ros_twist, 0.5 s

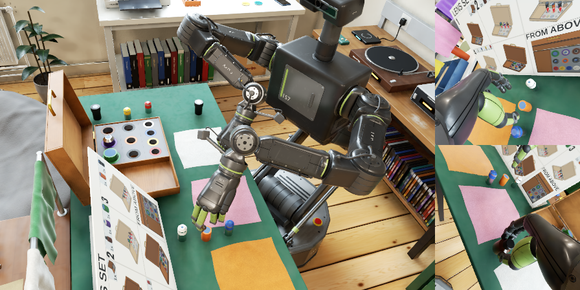R 402 14 831, -2 1 -100, 98 21 -2, 25, tips 15 25 124, 24 64 126, 6 64 126, -10 41 58, -21 40 53. L 627 155 889, 0 -1 -100, -96 -28 0, 50, tips 15 -14 124, 24 -79 126, 6 -79 125, -10 -40 66, -21 -39 59. Base. Camera 991 526 1635, -51 -51 -69, -76 65 8

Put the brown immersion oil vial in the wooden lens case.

right_twist: {linear: {x: 0.043, y: -0.065, z: 0.130}, angular: {x: 0.00, y: 0.00, z: -0.14}}
right_gripper: {position: 0.010}
right_thumb: {thumb_x: -0.002, thumb_y: 0.001, thumb_z: 0.001}
right_index: {index_x: 0.000, index_y: 0.000, index_z: 0.000}
right_middle: {middle_x: 0.000, middle_y: 0.000, middle_z: 0.000}
right_ring: {ring_x: -0.001, ring_y: 0.003, ring_z: -0.005}
right_little: {little_x: -0.001, little_y: 0.004, little_z: -0.004}
left_twist: {linear: {x: 0.000, y: 0.000, z: 0.000}, angular: {x: 0.00, y: 0.00, z: 0.00}}
left_gripper: {position: 0.049}
left_thumb: {thumb_x: 0.000, thumb_y: 0.000, thumb_z: 0.000}
left_index: {index_x: 0.000, index_y: 0.000, index_z: 0.000}
left_middle: {middle_x: 0.000, middle_y: 0.000, middle_z: 0.000}
left_ring: {ring_x: 0.000, ring_y: 0.000, ring_z: 0.000}
left_little: {little_x: 0.000, little_y: 0.000, little_z: 0.000}
cmd_vel: {linear: {x: 0.000, y: 0.000}, angular: {z: 0.000}}
